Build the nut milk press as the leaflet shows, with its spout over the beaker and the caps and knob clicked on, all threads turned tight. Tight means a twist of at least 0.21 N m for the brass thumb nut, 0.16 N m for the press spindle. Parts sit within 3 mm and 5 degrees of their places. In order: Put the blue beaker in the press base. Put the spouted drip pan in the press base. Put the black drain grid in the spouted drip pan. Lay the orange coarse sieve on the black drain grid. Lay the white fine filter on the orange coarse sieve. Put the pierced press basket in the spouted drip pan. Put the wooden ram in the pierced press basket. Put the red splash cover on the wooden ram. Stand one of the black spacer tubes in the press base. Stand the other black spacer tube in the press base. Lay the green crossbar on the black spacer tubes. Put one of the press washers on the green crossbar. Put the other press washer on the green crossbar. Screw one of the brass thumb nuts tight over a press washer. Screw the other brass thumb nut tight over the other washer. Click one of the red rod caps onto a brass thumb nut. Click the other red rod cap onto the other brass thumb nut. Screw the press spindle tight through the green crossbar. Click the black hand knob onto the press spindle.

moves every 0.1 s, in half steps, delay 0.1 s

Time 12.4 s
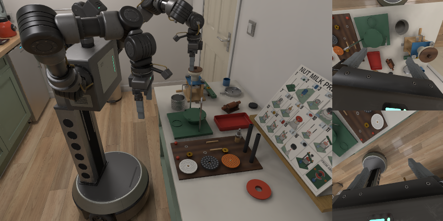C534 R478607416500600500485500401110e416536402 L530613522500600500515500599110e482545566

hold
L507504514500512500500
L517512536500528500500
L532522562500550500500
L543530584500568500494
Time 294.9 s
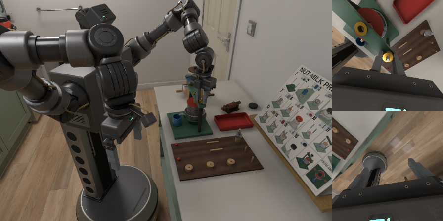C534 R470607362500600500463500407110e407536363 L538640476500600500563500422026e522550535

L504500500500620500500
L504500498502620499500
L504500498499620498500e496494495
L504500498499620498500
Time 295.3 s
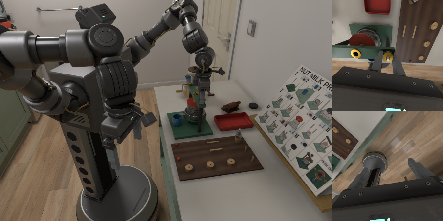C534 R470607362500600500463500407110e407536363 L538640477500600500488500401026e519547534

L504500498500620500500e505504502
L503500496500620500500
L503500496499620498500e502502499
L503500496499620498500e500500500
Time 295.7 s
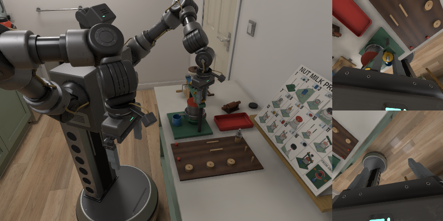C534 R470607362500600500463500407110e407536362 L538640477500600500420500440026e519547534

L502500495499620498500
L502500495500620500500e500502500
L502500495500622500500
L502500495500622500500e503504501
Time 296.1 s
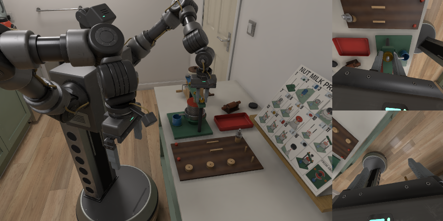C534 R471607362500600500463500407110e407536362 L538640477500600500401500516026e519546533

L500500496500622500500e503502501
L500500496500620500500
L500500496500620500500
L498500496500620500500
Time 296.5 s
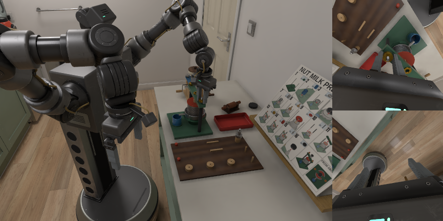C534 R471607362500600500463500407110e407536363 L538640477500600500443500582026e519546533

L498500496500594500500
L498500496500550500500
hold
hold
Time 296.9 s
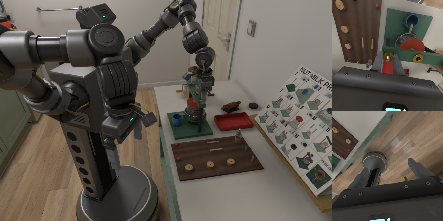C534 R471607362500600500463500407110e407536362 L538640477501600500491500600026e517544532

L498500496500500500510
hold
hold
hold
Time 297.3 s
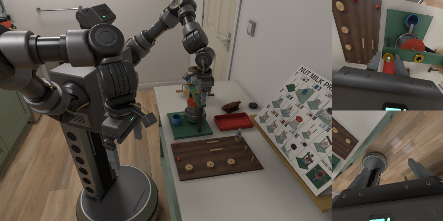C534 R470607362500600500463500407110e407536362 L538640476501600500492500600036e517544532

hold
L499498503500472500500
L498498501500428500500
L500500500500394500500
